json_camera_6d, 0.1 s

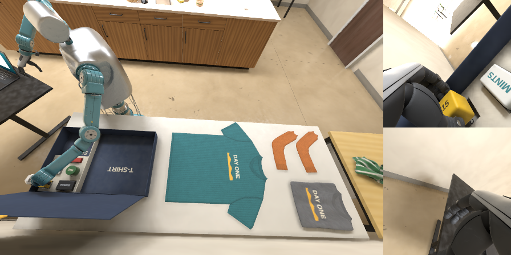R -1202 -416 1120, -7 49 87, -67 63 -40, 68, tips 15 5 124, 21 88 126, 4 88 126. L -878 328 865, -24 59 77, 97 17 17, 38, tips 15 -19 124, 21 -71 126, 5 -72 125. Base. Camera 1049, 6 -49 -87
{"right": {"position": [-1.202, -0.416, 1.120], "rotation": [0.741, 0.607, -0.287, -0.668, 0.625, -0.403], "gripper": 0.068, "thumb": [0.015, 0.005, 0.124], "index": [0.021, 0.088, 0.126], "middle": [0.004, 0.088, 0.126]}, "left": {"position": [-0.878, 0.328, 0.865], "rotation": [0.029, -0.792, 0.610, 0.971, 0.167, 0.172], "gripper": 0.038, "thumb": [0.015, -0.019, 0.124], "index": [0.021, -0.071, 0.126], "middle": [0.005, -0.072, 0.125]}, "base": [0.000, 0.000, 0.000]}

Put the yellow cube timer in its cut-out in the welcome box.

{"right": {"position": [-1.202, -0.417, 1.120], "rotation": [0.741, 0.607, -0.287, -0.668, 0.625, -0.403], "gripper": 0.068, "thumb": [0.015, 0.005, 0.124], "index": [0.021, 0.088, 0.126], "middle": [0.004, 0.088, 0.126]}, "left": {"position": [-0.879, 0.332, 0.872], "rotation": [0.028, -0.792, 0.610, 0.971, 0.167, 0.171], "gripper": 0.023, "thumb": [0.016, -0.032, 0.122], "index": [0.021, -0.062, 0.124], "middle": [0.005, -0.068, 0.124]}, "base": [0.000, 0.000, 0.000]}
